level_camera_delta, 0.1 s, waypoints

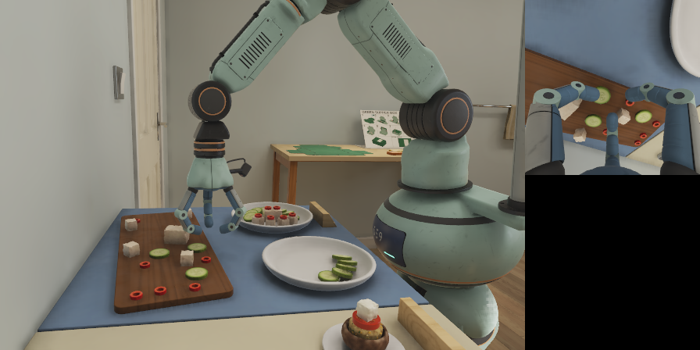R -95 256 682, 2 100 -4, 22 -4 -97, 41, tips 0 -28 133, 24 14 133, -25 14 132. Base. Camera 309, 1 20 98, 100 -3 0

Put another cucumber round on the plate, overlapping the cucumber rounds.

R473505502502500502499t500500500i500500500m501499500 B501501500
